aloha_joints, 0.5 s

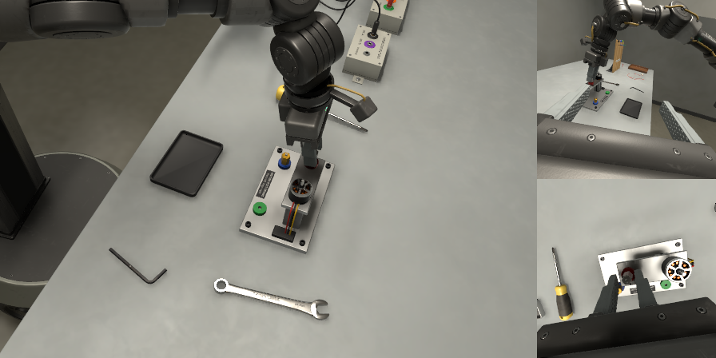R joints 111 0 -130 48 -62 34 -31, 721 -137 954, 20 4 -98, -9 -99 -6, 26. L joints 47 39 -15 107 -64 25 -116, 533 154 1069, 13 -99 -7, -99 -13 -4, 110. Torso joints 638. Camera 699 -660 1554, -5 60 -80, 97 21 10
[0.827, 0.689, -0.264, 1.863, -1.118, 0.435, -2.017, 1.00, 1.940, 0.006, -2.266, 0.842, -1.088, 0.600, -0.545, 0.24, 0.638]

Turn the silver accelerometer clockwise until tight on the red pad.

[0.828, 0.688, -0.264, 1.863, -1.118, 0.435, -2.016, 1.00, 1.950, 0.004, -2.294, 0.857, -1.060, 0.622, -1.757, 0.24, 0.638]
